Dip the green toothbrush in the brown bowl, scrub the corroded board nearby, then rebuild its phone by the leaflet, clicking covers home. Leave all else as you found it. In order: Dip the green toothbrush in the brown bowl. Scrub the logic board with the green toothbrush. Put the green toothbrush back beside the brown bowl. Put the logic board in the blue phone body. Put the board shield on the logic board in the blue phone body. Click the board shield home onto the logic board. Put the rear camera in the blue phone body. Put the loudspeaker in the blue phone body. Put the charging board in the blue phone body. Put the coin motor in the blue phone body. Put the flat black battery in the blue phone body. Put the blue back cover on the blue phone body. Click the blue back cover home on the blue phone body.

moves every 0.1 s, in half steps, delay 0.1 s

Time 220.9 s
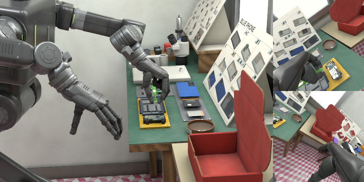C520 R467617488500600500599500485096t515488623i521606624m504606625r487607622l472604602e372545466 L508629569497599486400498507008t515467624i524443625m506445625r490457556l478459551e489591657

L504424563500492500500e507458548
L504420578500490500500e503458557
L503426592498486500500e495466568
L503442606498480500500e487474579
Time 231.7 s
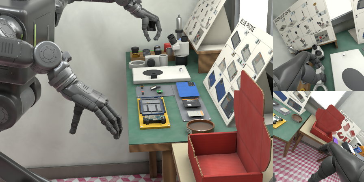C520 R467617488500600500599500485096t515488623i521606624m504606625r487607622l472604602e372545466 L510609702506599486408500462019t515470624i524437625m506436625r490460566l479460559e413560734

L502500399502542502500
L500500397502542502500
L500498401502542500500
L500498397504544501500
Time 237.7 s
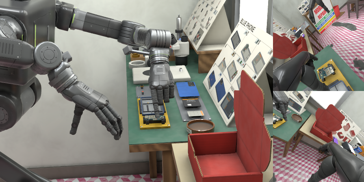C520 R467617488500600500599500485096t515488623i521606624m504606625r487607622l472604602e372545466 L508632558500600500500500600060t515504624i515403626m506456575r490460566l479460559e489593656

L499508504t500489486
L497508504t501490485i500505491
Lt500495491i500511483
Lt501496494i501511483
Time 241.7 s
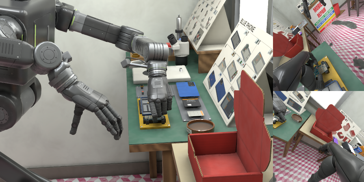C520 R467617488500600500599500485096t515488623i521606624m504606625r487607622l472604602e372545466 L507643558500600500499500600019t517478607i517431608m506456567r490460559l479461554e486599657

Lm500500497l500499498
L500496502m500499498r499499499
L500494502
L500492502
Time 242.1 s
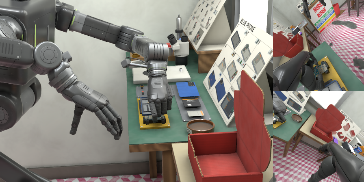C520 R467617488500600500599500485096t515488623i521606624m504606625r487607622l472604602e372545466 L507643558500600500499500600019t517478607i517431608m506456564r490459557l478459552e486599657

L498488502r500499499l500499499
L497482506
L498472526e506482523
L500464553
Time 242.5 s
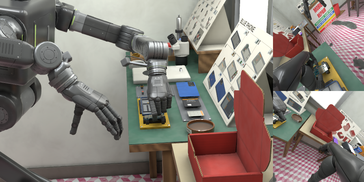C520 R467617488500600500599500485096t515488623i521606624m504606625r487607622l472604602e372545466 L506641558500600500499500600020t517478607i517431608m506455563r490458556l478459551e487598657

L499470583500498500500
L496482603
L494494612500498502500
L494500612500498502500
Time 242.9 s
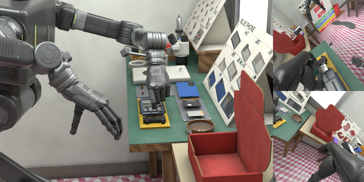C520 R467617488500600500599500485096t515488623i521606624m504606625r487607622l472604602e372545466 L506636571501600500498500600020t517478607i517431608m506455563r490458556l478458551e486595670

L494506611
L497512605500498500500e461492589
L497526583
L497536558
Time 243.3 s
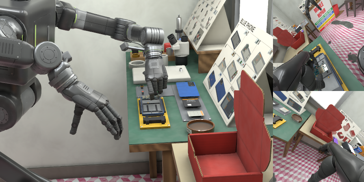C520 R467617488500600500599500485096t515488623i521606624m504606625r487607622l472604602e372545466 L505637593500600499497501600020t517478607i517431608m506455563r490458556l478458551e479595689

L498534528
L500520512
L500508502502500500500
hold
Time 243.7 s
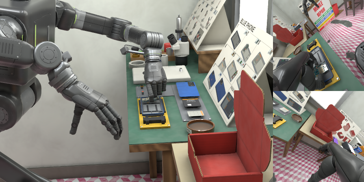C520 R467617488500600500599500485096t515488623i521606624m504606625r487607622l472604602e372545466 L505643600500600499497501600020t517478607i517431608m506455563r490458556l478458551e475596695

hold
hold
hold
L500498502
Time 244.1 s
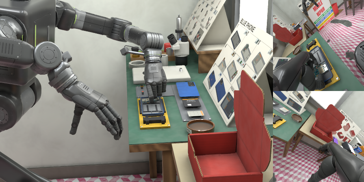C520 R467617488500600500599500485096t515488623i521606624m504606625r487607622l472604602e372545466 L505643600500600500497500600020t517478607i517431608m506455563r490458556l478458551e475596695

hold
hold
L499498504500502500500
L501500506498506500500
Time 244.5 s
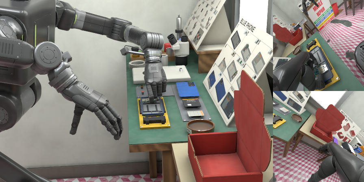C520 R467617488500600500599500485096t515488623i521606624m504606625r487607622l472604602e372545466 L505643600500600500497500600020t517478607i517431608m506455563r490458556l478458551e475596695

hold
L499502504
hold
hold
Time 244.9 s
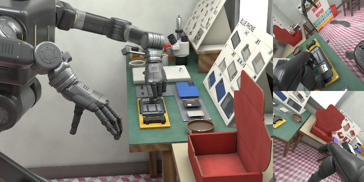C520 R467617488500600500599500485096t515488623i521606624m504606625r487607622l472604602e372545466 L505644601500600499499501600020t517478607i517431608m506455563r490458556l478458551e475597695

hold
Lt500498499i501505499
Lt500499500i500502500
Lt500501500i500499500
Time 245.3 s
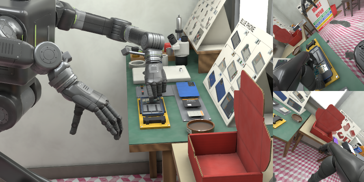C520 R467617488500600500599500485096t515488623i521606624m504606625r487607622l472604602e372545466 L505644601500600499499501600020t517478607i517431608m506455563r490458556l478458551e474597695

Lt500502500i500498500
Lt500503500i500497500
Lt499505500i499493500m500501504r500500503l500501503
Lm500502507r500501504
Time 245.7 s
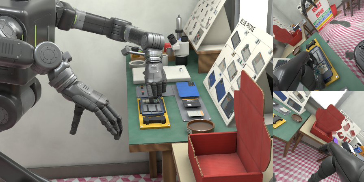C520 R467617488500600500599500485096t515488623i521606624m504606625r487607622l472604602e372545466 L505644601500600499499501600022t517479607i517429608m506455563r490458556l478458551e474597695

Lt499502499m500502508r500503504l501502506
Lm500500506r500501505l501501503
Lm500499504
Lr500500504l500500502
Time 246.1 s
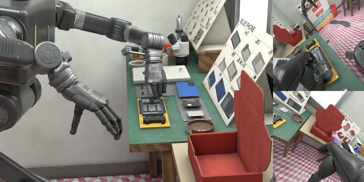C520 R467617488500600500599500485096t515488623i521606624m504606625r487607622l472604602e372545466 L505644601500600499499501600028t516483607i516423608m506457571r490460561l478460556e475597695

Lm500500502r500500502
Lr500500502
Ll500500502
L500494502t500501500r500500501
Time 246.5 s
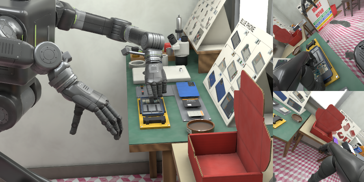C520 R467617488500600500599500485096t515488623i521606624m504606625r487607622l472604602e372545466 L505644601500600499499501600028t516483606i516423608m506457574r490460565l478461558e475597695

L500486502
L509472493l501500501
L528456476
L552456454502500500500
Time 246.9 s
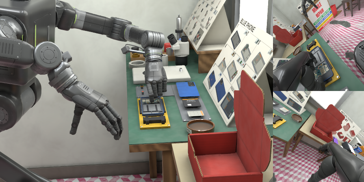C520 R467617488500600500599500485096t515488623i521606624m504606625r487607622l472604602e372545466 L506642600500600499499501600028t516483607i516423608m506457574r490460566l478461559e475596695

L573470435502498500500
L585490425
L592500418
L592502420500498498500
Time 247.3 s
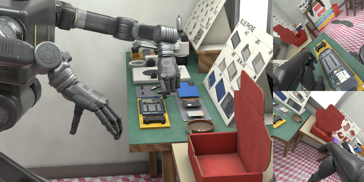C520 R467617488500600500599500485096t515488623i521606624m504606625r487607622l472604602e372545466 L520636587499600500498500600028t516483607i516423608m506457574r490460566l479461560e485594675

L592504420502498498500e531478373
L585502427
L573502437500498498500
L549502457
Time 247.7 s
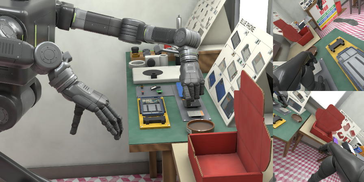C520 R467617488500600500599500485096t515488623i521606624m504606625r487607622l472604602e372545466 L536637574499600502498498600028t516483607i516423608m506457574r490460566l479461560e489591656

L523504481
hold
hold
hold
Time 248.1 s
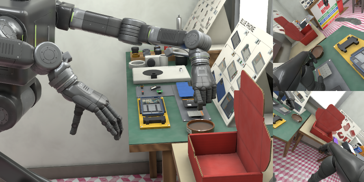C520 R467617488500600500599500485096t515488623i521606624m504606625r487607622l472604602e372545466 L542638568499600501497499600028t516483607i516423608m506457574r490460566l479461560e490589645

hold
L495514503
L493528505
L493536505
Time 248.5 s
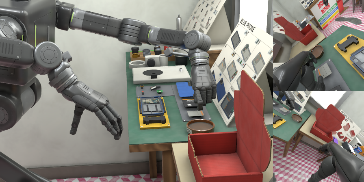C520 R467617488500600500599500485096t515488623i521606624m504606625r487607622l472604602e372545466 L542638568500600501497499600028t516483607i516423608m506457574r490460566l479461560e490589646

L495530503
L498522502
L498514502
hold
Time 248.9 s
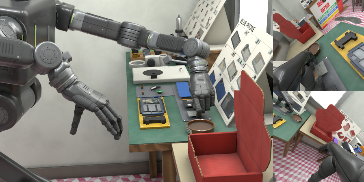C520 R467617488500600500599500485096t515488623i521606624m504606625r487607622l472604602e372545466 L541645569500600501497499600028t516483607i516423608m506457574r490460566l479461560e489593646

hold
hold
Lt500498500i500503500
Lt501495500i501505500
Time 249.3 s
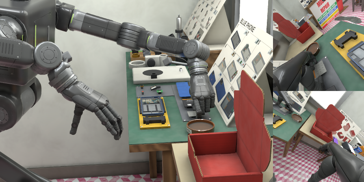C520 R467617488500600500599500485096t515488623i521606624m504606625r487607622l472604602e372545466 L541646568500600501497499600028t516483607i516423608m506457574r490460566l479461560e488593645

Li501505500
hold
Lt500499499i500502498m500500499l500500499
Lt499497499i500504498m500500497r500500497l500500497
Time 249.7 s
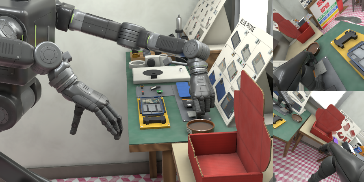C520 R467617488500600500599500485096t515488623i521606624m504606625r487607622l472604602e372545466 L541646568500600501497499600024t517481607i517426608m506457574r490460566l479461560e488593646

hold
Lt500496499m500500497r500500497
Lm500500497r500500497l501499498
Lt501497500i501503500m500500497l501499498
